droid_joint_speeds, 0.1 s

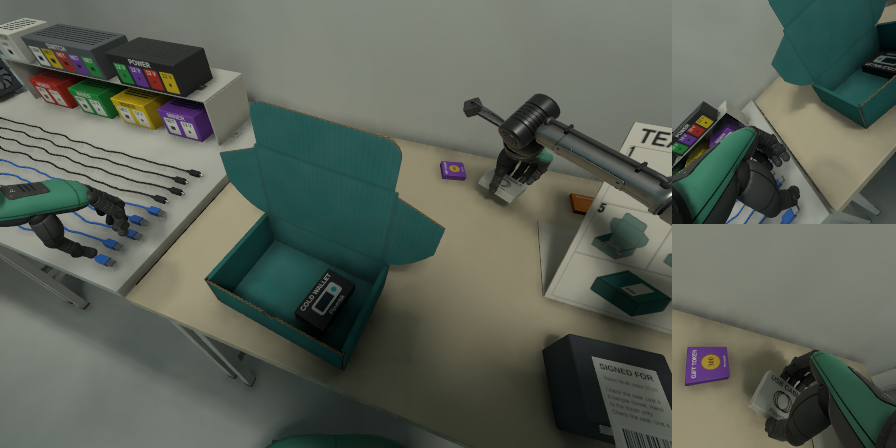R joints 69 46 -65 76 32 -80 80, 638 -366 835, 2 -1 -100, 64 -77 2, 50, tips 15 12 124, 21 77 125, 4 77 125, -13 77 122, -27 73 109. L joints 39 106 -49 119 116 -30 -33, 426 364 902, 7 -4 -100, -82 57 -8, 35, tips 15 -22 124, 21 -72 125, 4 -72 125, -13 -73 121, -28 -74 109. Torso joints 232. Base. Head 0 42. Camera 143 0 1278, 64 0 -77, 0 -100 0

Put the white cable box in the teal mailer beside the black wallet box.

[-0.17, 0.53, 0.07, 0.76, 0.24, 0.26, -0.42, 0.63, 0.000, 0.000, 0.000, 0.000, 0.000, 0.000, 0.000, 0.000, 0.000, 0.000, 0.000, 0.000, 0.000, 0.000, 0.000, 0.00, 0.00, -0.01, 0.00, 0.01, 0.00, -0.01, 0.64, 0.000, 0.000, 0.000, 0.000, 0.000, 0.000, 0.000, 0.000, 0.000, 0.000, 0.000, 0.000, 0.000, 0.000, 0.000, 0.000, 0.000, 0.000, 0.00, 0.00, 0.00]
